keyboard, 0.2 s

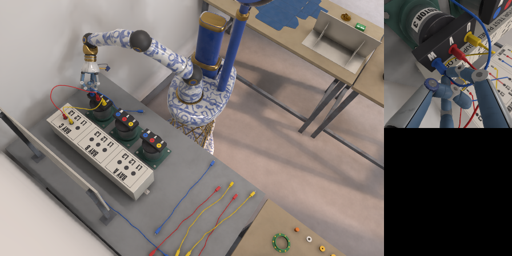R -425 1300 918, -2 69 -73, -2 -73 -69, 14, tips 0 28 100, 9 0 140, -8 0 140. Base. Camera 1488, 7 87 48, 100 -8 0

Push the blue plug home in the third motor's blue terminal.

> z5 thumb 0 0 1 index 20 5 8 middle -20 6 9
